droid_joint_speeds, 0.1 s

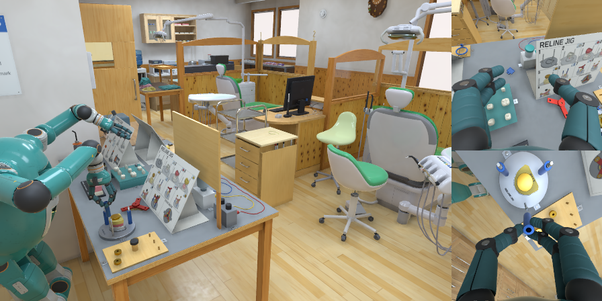R joints 86 80 -53 126 100 -95 80, 384 -235 172, 8 0 -100, 97 -21 8, 5, tips 0 -12 145, 12 13 146, -12 8 146. L joints 89 84 -45 138 -117 83 -13, 485 215 313, 82 -5 -57, -3 -100 5, 73, tips 0 46 145, 12 -45 147, -12 -44 147. Torso joints 467. Base. Camera 549 -1422 801, 26 90 -35, 96 -28 -1

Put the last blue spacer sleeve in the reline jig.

[0.00, -0.18, -0.09, -0.08, -0.08, -0.04, 0.07, 1.00, 0.000, 0.000, 0.000, 0.000, 0.000, 0.000, 0.000, 0.000, 0.000, 0.01, 0.00, 0.01, 0.02, 0.01, 0.01, 0.01, 0.42, 0.000, 0.000, 0.000, 0.000, 0.000, 0.000, 0.000, 0.000, 0.000, 0.000, 0.000, 0.000, 0.00]
